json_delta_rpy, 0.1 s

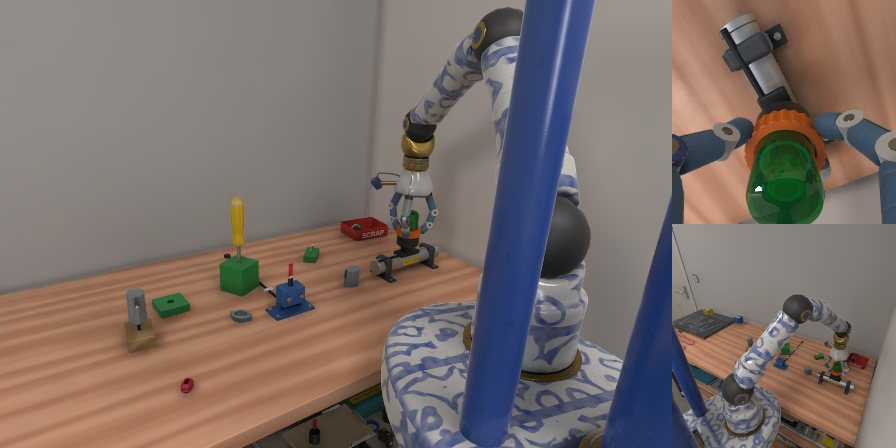R 562 -90 110, 1 0 -100, 76 -65 1, 52, tips 0 -33 146, 32 14 146, -28 19 146. Base. Camera -394 461 506, 88 -33 -34, -34 -94 4

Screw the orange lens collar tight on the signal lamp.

{"arm": {"position": {"x": 0.0, "y": 0.5, "z": 0.4}, "rotation": {"roll": 0.2, "pitch": -0.1, "yaw": -10.2}, "grip": 0.26, "index": {"index_x": -0.6, "index_y": 1.5, "index_z": -0.5}, "middle": {"middle_x": -0.6, "middle_y": -0.9, "middle_z": -0.4}}}
